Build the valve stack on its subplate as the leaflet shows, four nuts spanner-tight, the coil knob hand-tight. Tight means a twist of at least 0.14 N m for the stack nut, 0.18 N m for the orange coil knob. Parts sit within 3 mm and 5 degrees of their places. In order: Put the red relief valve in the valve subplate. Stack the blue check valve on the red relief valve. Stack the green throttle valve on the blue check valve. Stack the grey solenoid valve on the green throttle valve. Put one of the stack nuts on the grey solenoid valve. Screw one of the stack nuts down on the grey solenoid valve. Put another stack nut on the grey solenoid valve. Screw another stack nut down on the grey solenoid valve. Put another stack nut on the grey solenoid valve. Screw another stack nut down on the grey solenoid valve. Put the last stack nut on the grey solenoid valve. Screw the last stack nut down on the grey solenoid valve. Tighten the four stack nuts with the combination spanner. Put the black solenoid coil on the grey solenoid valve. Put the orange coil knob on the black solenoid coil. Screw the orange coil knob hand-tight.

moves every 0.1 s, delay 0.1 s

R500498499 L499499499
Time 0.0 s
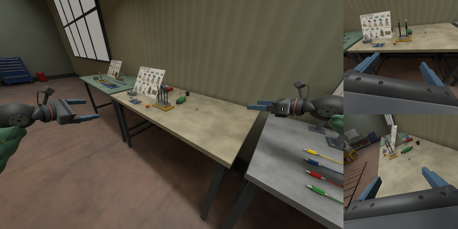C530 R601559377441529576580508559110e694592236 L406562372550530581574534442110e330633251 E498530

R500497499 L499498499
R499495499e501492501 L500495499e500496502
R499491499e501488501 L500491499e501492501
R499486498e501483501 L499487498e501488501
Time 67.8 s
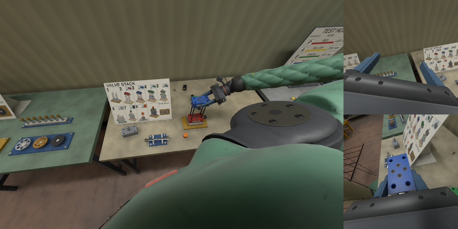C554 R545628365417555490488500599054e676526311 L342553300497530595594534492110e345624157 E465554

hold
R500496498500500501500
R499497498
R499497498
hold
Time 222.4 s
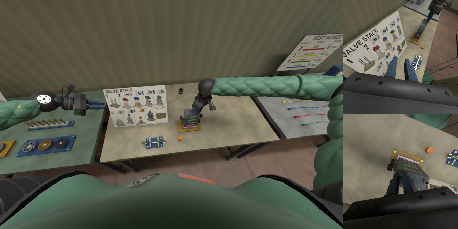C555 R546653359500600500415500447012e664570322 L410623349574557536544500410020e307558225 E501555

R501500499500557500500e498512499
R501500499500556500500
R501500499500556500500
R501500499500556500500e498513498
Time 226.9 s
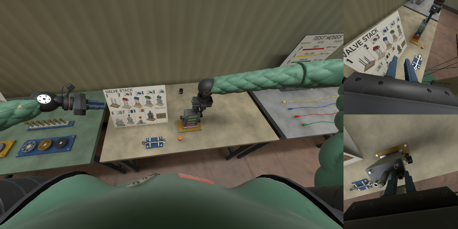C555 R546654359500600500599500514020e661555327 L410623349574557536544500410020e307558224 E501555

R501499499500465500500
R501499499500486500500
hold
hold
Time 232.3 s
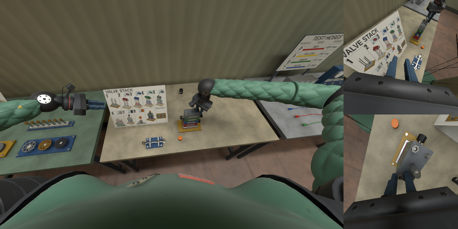C555 R546654359500600500420500561020e664579318 L410623349574557536544500410020e307557225 E501555

R501499499500443500500e497489507
R501499498500445500500
R501499499500445500500e497488507
R501499499500446500500
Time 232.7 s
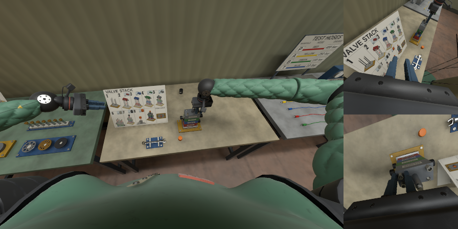C555 R546654359500600500402500482020e664574320 L410623349574557536544500410020e307557225 E501555

R501498499500444500500e495487508
R501499499500444500500
R501499499500445500500
R500499499500445500500e496490507
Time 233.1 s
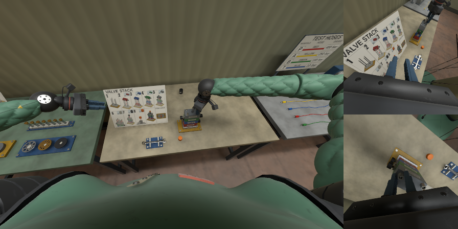C555 R546654359500600500445500416020e664569322 L410623349574557536544500410020e307557225 E501555

R501499498500444500500
R501498499500443500500e495486508
R501499499500444500500
R501498500500444500500
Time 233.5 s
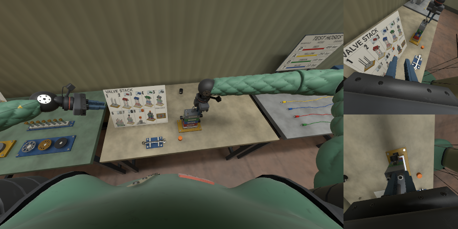C555 R546654359500600500523500403020e663564324 L410623349574557536544500410020e307557225 E501555

R501499499500444500500e495488507
R501498499500444500500
R501499499500444500500
R501499498500444500500
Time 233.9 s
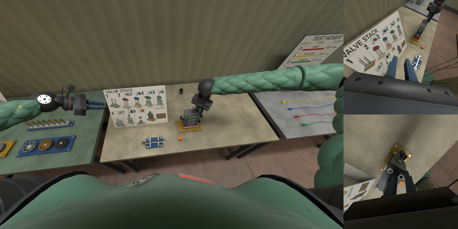C555 R546654359500600500587500451020e662559326 L410623349574557536544500410020e307557225 E501555

R501499499500445500500e495488507
R501499499500444500500
R501498499500446500500
R501498499500461500500e494492506
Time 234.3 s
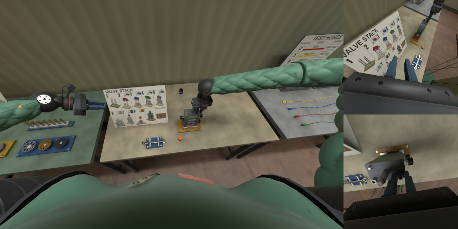C555 R546654359500600500596500529020e660554328 L410623349574557536544500410020e307557225 E501555

R501498499501482500500
hold
hold
R501499499500501500480
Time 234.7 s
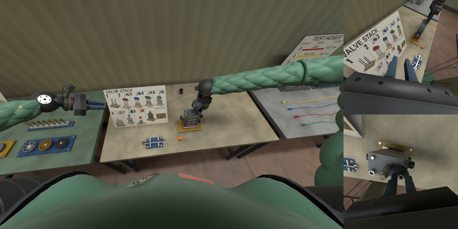C555 R546654359500600501585499552020e660552328 L410623349574557536544500410020e307557225 E501555

hold
hold
hold
hold
R501499499500504501500
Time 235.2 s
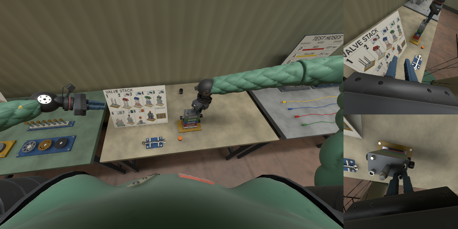C555 R546654359501600501586499552012e659552328 L410623349574557536544500410020e307557225 E501555

R501499499500510501500
R501499499500525500500
R501499499500542500500e500509500
R501499499500552500500
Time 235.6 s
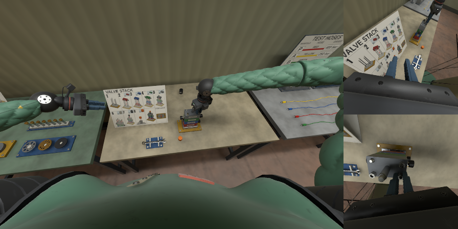C555 R546654359500600500593500536012e660553328 L410623349574557536544500410020e307557225 E501555

R501499499500555500500
R501499499500555500500e500513499
R501499499500556500500
R500499499500555500500e501511499
